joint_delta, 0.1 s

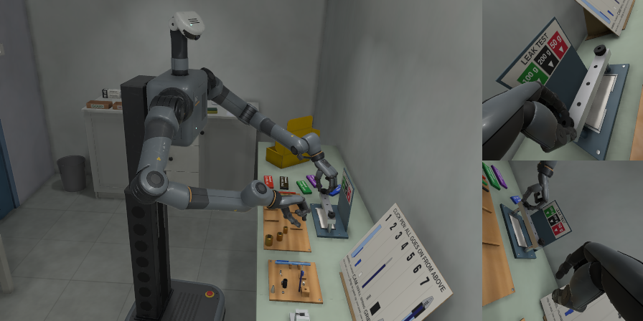R joints 0 62 -36 112 -7 -16 37, 555 -237 150, 53 -4 -85, 67 64 39, 8, tips 16 29 124, 25 63 125, 6 44 75, -13 40 67. L joints 39 38 -52 83 42 -46 20, 660 125 94, 1 0 -100, -87 49 -1, 18, tips 23 -28 123, 25 -64 125, 6 -60 123, -14 -43 56. Torso joints 811. Base. Camera 488 -1420 897, -12 90 -41, 99 15 4

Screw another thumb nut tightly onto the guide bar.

R497501502500500502500501t500500500i500500500m500500500r500500499 L504501497501510500488485t491475491i499517494m500509496r500500500 B500500500
